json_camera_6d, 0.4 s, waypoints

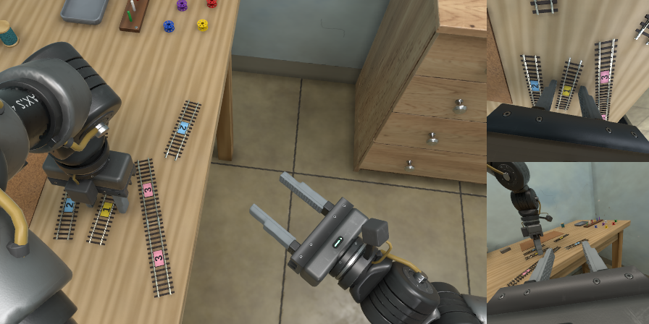R 42 49 609, -74 -61 28, 67 -67 32, 54. L -217 63 690, -3 55 84, 98 17 -7, 43. Camera 1445, 1 -43 -90
{"right": {"position": [0.042, 0.049, 0.609], "rotation": [0.006, -0.429, -0.903, 0.668, -0.670, 0.323], "gripper": 0.054}, "left": {"position": [-0.217, 0.063, 0.690], "rotation": [0.179, -0.821, 0.543, 0.983, 0.168, -0.070], "gripper": 0.043}}

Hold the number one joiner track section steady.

{"right": {"position": [0.041, 0.049, 0.610], "rotation": [0.006, -0.429, -0.903, 0.668, -0.670, 0.323], "gripper": 0.054}, "left": {"position": [-0.217, 0.062, 0.687], "rotation": [0.179, -0.821, 0.543, 0.983, 0.167, -0.071], "gripper": 0.016}}
